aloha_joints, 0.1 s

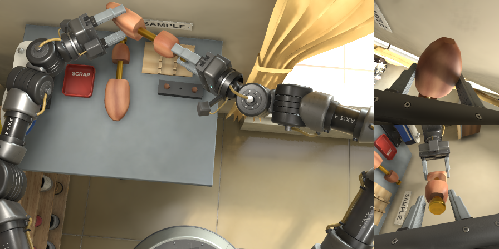R joints 122 41 -127 116 1 -23 -159, 642 -112 301, 73 64 -24, 16 18 97, 44. L joints 82 17 -82 49 -6 42 3, 772 1 262, 27 -96 3, 23 10 97, 70. Torso joints 681. Base. Camera 255 -38 1286, 22 -6 -97, -20 -98 1
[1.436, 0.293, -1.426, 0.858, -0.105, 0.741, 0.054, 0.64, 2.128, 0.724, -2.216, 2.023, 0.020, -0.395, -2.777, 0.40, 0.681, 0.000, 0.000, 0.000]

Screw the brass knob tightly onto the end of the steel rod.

[1.432, 0.296, -1.420, 0.866, -0.104, 0.738, 0.060, 0.55, 2.129, 0.727, -2.216, 2.023, 0.021, -0.389, -2.780, 0.40, 0.681, 0.000, 0.000, 0.000]
